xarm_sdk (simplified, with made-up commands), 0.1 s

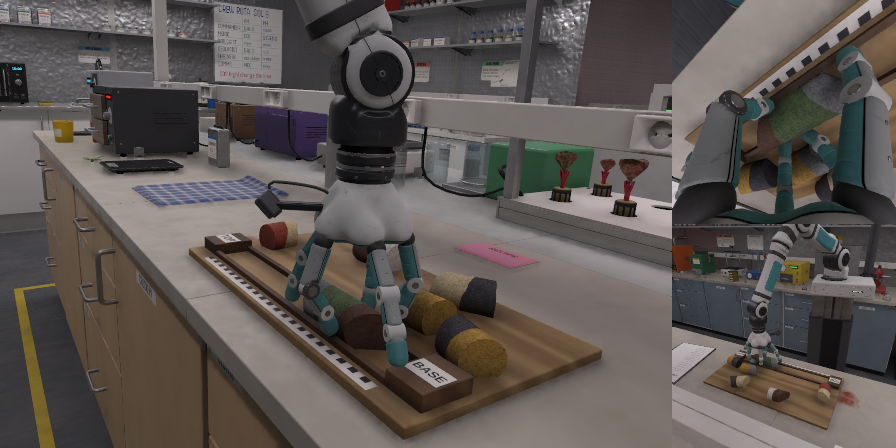R 524 -277 37, 0 0 -100, 99 -16 0, 46, tips 0 -33 147, 90 -29 145, 16 25 146, -16 25 146, -111 -36 129. Camera 138 -648 275, 66 70 -25, 73 -68 4
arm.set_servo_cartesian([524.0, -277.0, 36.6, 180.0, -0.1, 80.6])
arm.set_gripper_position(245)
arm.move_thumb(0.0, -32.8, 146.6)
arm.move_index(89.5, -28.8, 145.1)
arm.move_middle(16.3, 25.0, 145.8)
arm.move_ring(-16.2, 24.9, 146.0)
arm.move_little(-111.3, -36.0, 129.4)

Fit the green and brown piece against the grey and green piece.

arm.set_servo_cartesian([523.6, -276.9, 37.6, 180.0, -0.1, 80.6])
arm.set_gripper_position(248)
arm.move_thumb(0.0, -32.9, 146.4)
arm.move_index(89.2, -28.6, 145.3)
arm.move_middle(17.4, 24.5, 145.6)
arm.move_ring(-17.4, 24.4, 145.7)
arm.move_little(-110.8, -36.1, 129.8)
